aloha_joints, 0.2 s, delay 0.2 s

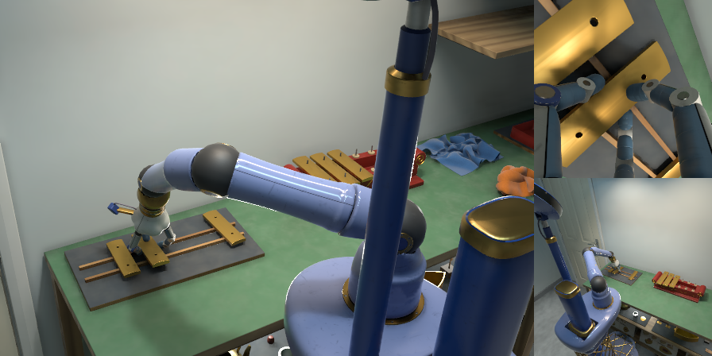R joints -58 70 -47 81 57 34 62, 622 265 36, 36 -3 -93, 37 -91 17, 32, tips 0 -30 146, 11 6 140, -24 17 146. Torso joints 589. Base. Camera -627 735 1042, 71 -47 -52, -53 -85 4
[-1.010, 1.219, -0.818, 1.408, 0.993, 0.590, 1.090, 0.23, 0.000, -0.030, 0.146, 0.011, 0.006, 0.140, -0.024, 0.017, 0.146, 0.589, 0.000, 0.000, 0.000]

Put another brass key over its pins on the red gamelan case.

[-1.018, 1.190, -0.835, 1.418, 0.973, 0.614, 1.096, 0.14, -0.001, -0.010, 0.138, 0.015, 0.010, 0.144, -0.007, -0.009, 0.132, 0.589, 0.000, 0.000, 0.000]
